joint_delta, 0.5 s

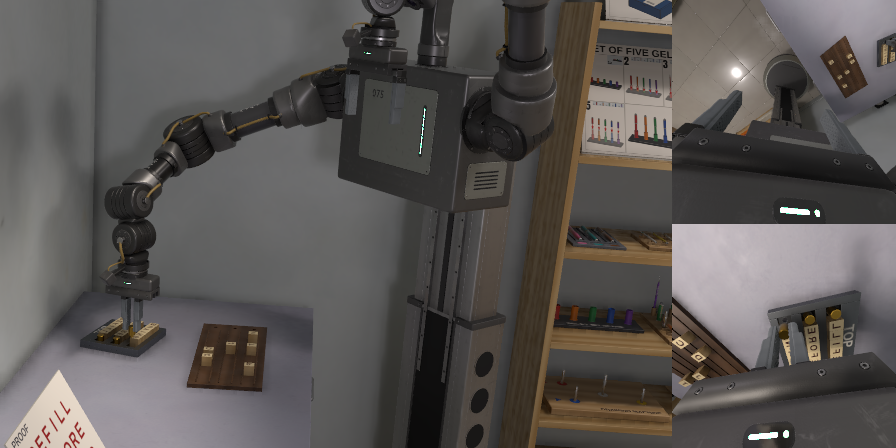R joints 59 45 -90 71 -61 -13 76, 500 -415 822, 0 0 -100, 60 -80 0, 14. L joints 153 20 -100 130 -54 52 -148, 299 105 1378, 0 0 -100, 0 -100 0, 110. Torso joints 887. Camera 1383 1297 1562, -63 -74 -24, -77 63 8

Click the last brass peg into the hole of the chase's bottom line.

R475482494451535508469486 L500501500501500500500500
